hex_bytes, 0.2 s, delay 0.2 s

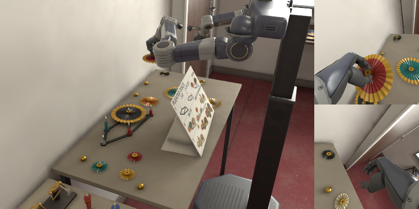R 266 731 1974, 0 100 0, -17 0 99, 27, tips 15 26 124, 24 68 125, 6 68 125, -10 40 66, -21 39 59. L -2 645 1646, 0 100 0, 60 0 -80, 17, tips 15 -31 124, 24 -62 125, 6 -63 125, -10 -43 56, -22 -42 51. Base. Camera 1735, 0 50 86, 100 0 0

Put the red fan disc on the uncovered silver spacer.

800800800800800800B7080080080080080080080080080080080080080080080061C9727A87F47E976CFB0800800800800800800800800800800800800800800800800800800
